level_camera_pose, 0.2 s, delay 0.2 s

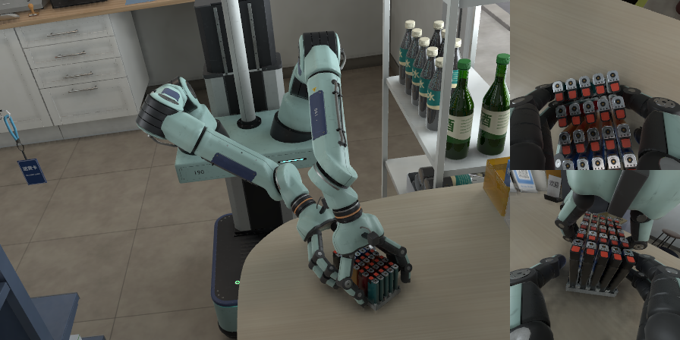R 112 890 858, 52 38 -77, -78 -15 -60, 102, tips 0 -63 177, 15 61 178, -15 61 178. L 155 895 792, 28 90 -34, -87 8 -49, 79, tips 0 47 176, 15 -61 178, -15 -48 179. Camera 1772, -8 57 82, 99 13 0
R528723464552538423422485440102t500500500i500500500m500500500 L539724448528590466413508451079t500500500i500500500m500500500

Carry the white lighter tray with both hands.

R530724461552538423422485440102 L539724448528590466413508451064t500491499i500499500m500515499
